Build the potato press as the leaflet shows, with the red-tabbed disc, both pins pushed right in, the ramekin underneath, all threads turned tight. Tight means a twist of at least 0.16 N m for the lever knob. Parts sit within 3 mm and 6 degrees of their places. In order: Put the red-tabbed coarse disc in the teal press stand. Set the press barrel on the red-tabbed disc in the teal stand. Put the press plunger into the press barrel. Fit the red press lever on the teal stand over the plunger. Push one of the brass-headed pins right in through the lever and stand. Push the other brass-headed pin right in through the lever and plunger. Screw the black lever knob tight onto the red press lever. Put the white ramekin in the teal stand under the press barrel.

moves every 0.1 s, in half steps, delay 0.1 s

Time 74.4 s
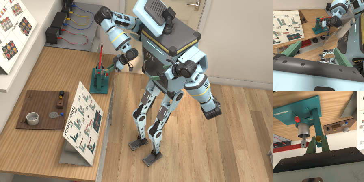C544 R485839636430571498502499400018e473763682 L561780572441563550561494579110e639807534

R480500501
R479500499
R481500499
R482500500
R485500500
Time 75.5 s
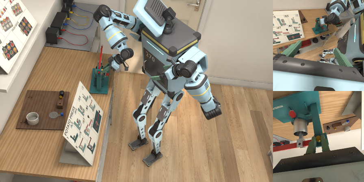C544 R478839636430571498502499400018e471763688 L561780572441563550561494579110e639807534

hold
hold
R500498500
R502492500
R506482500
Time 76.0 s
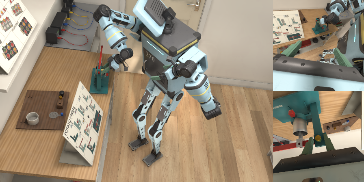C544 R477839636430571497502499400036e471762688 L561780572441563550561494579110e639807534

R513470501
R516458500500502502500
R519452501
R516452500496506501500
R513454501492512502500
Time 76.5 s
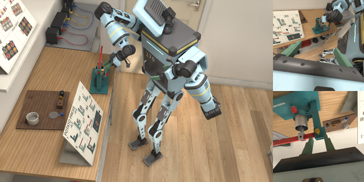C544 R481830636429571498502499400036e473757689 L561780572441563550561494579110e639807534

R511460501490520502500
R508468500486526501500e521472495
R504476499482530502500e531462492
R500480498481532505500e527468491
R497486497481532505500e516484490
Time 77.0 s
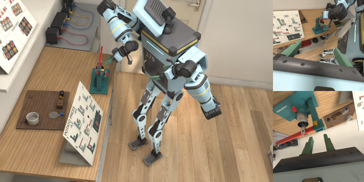C544 R483820636429570504483487402036e479750689 L561780572441563550561494579110e639807534

R494488493480530503500
R490490492478530503500
R487496489478530503500
R482498486476528504500
R479500483474528504500
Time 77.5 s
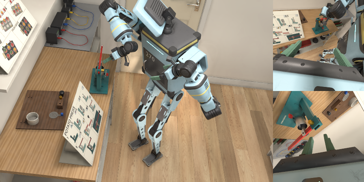C544 R481817634428569511457469416036e481748687 L561780572441563550561494579110e639807534

R475504482472528505500
R470508481472526503500
R467510477470522503500
R467512477472520503500
R465516476472520503500
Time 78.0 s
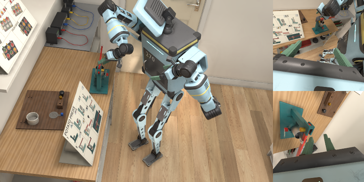C544 R474819629429570511440448439036e479751686 L561780572441563550561494579110e639807534

R460518473468520504500
R456522472466518502500
R453524470465518501500
R451526469465516501500
R449528469465514500500
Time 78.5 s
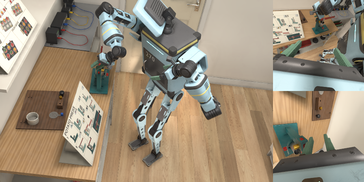C544 R463824622429571504432433470036e474758687 L561780572441563550561494579110e639807534

R449530469465512499500
R450532471464510497500
R450532473464510495500
R452530475464508495500
R455530478463506493500
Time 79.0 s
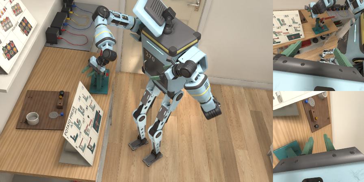C544 R449832614431571489428430501036e468767690 L561780572441563550561494579110e639807534

R456530480465506490500
R456532480465504490500
R459532484462502489500
R462530487463502484500
R463528491465502484500
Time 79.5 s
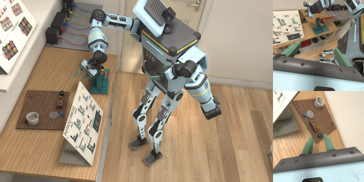C544 R437841609435570469424441527036e462778699 L561780572441563550561494579110e639807534

R468526496467502484500
R475524498468500481500e490534544
R478520501468500479500e493528545
R481520507470500479500
R484520510471498476500
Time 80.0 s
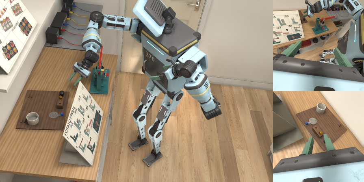C544 R429847608446567448416466543036e459788710 L561780572441563550561494579110e639807534

R482516511471498474500
R477520506476498477500
R466522496481498482500
R460526487486498487500
R460530481492500492500e499510471
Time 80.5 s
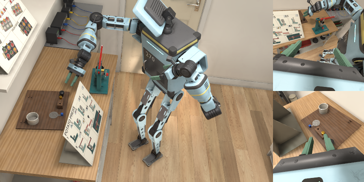C544 R422852609461562433411494546036e459796719 L561780572441563550561494579110e639807534

R466534478495500497500e499510461
R471532476
R481530482
R489518488500500500500
R495512497
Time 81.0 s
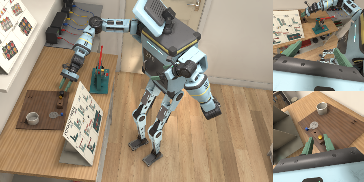C544 R414861604463561430411499546036e459799710 L561780572441563550561494579110e639807534

hold
R500502500
hold
hold
R497508497
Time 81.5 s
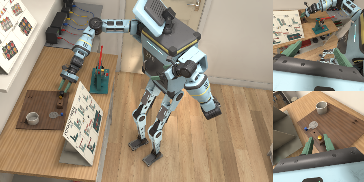C544 R413862603463561430411500546036e459800709 L561780572441563550561494579110e639807534

R496518493
R493530487
R490536484
R492540484
R492532485
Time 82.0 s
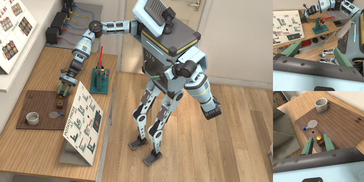C544 R411869601463561430411500546036e459804705 L561780572441563550561494579110e639807534

R494522491
R496514493
hold
hold
hold
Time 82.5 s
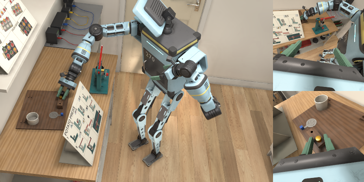C544 R410874599463561430411499546036e460807700 L561780572441563550561494579110e639807534

hold
R500500500500500500464
hold
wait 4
R500496500
R500490500
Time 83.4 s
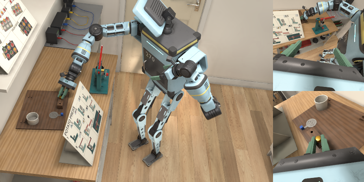C544 R410874599463561430411499546018e460807700 L561780572441563550561494579110e639807534

R500478500e499480502
R500468502
R499456502
R500448502
R503438505500500502500
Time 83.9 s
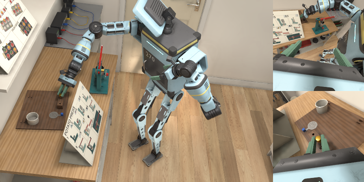C544 R410867599463561430411499546018e460802702 L561780572441563550561494579110e639807534

R509436512503502505500
R516440523507502513500
R525442533509502520500e497466546
R529444542512502524500
R535448549515502527500
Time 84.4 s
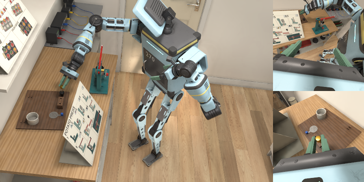C544 R414851603457560433412489547018e459794710 L561780572441563550561494579110e639807534

R540448552516502531500
R545450557520504532500
R548450558522504532500e508466533
R551452557526504529500e508460525
R555454556527506526500e509460512
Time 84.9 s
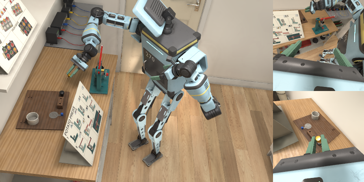C544 R425837618439556444421458545018e460786723 L561780572441563551561494579110e639807534

R557462556531506523500e508462506
R559460553533504523500e510456498
R561468553536504520500e510456489
R562470548537504516500e510454483
R558476543536502512500e512458474
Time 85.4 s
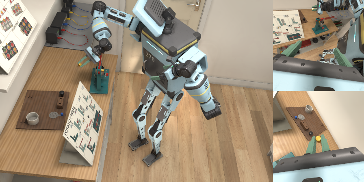C544 R441826632425553462435431533018e462776725 L561780572441563551561494579110e639807534

R557482539537502509500e511458470
R557482537539500507500e514458466
R558484535540498504500e517458461
R557492531542498502500e516460457
R552494528539496500500
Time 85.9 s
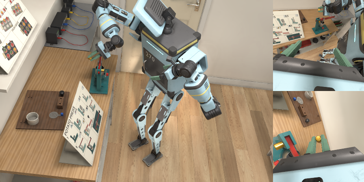C544 R456820643420556480441419508018e466764718 L560781572441563550561494579110e639807534

R548498525539494499500
R544500520538494497500
R544502518538492495500e529456460
R541506516538490495500e533452461
R539506515537488493500e525466469
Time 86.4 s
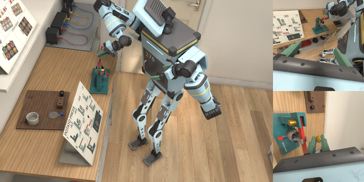C544 R469819649421562496441423477018e471755708 L560780572441563550561494579110e639807534

R536508514537488491500e513488470
R532508511535486491500e510492473
R529512509535484491500e511494470
R529512507535484491500e519480470
R527512508533484492500e524474473
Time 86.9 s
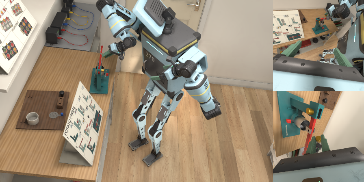C544 R479822652425566508441440446018e475750700 L560781572441563550561494579110e638807534

R522514507531482490500e516484480
R517516504528482489500e506498482
R515516502529480491500
R515516502531478490500
R515516500530478488500
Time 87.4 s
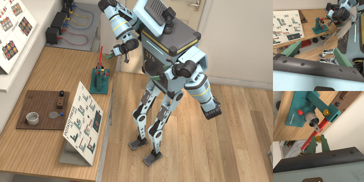C544 R485825654429569515449464422018e479747694 L560781572441563550561494579110e639807534

R515518500528478489500
R513518501526478489500
R508518500524478490500
R506520499524476490500
R506520499526474487500
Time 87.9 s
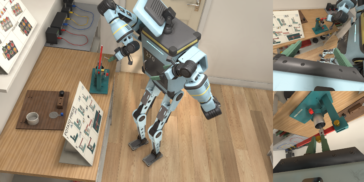C544 R488830654433572519465491407018e478750689 L561780572441563550561494579110e639807534

R506522499526472487500
R506522499522472488500
R508522500522474488500
R507520502520476489500e499506494
R503518505516480492500e499504496
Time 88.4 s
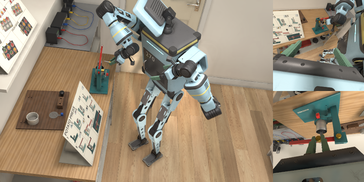C544 R490836653436575518490515402018e476755687 L561780572441563550561494579110e639807534

R501512506511486493500e495506503
R498508507507492496500
R495506505
R493504504
R492500502
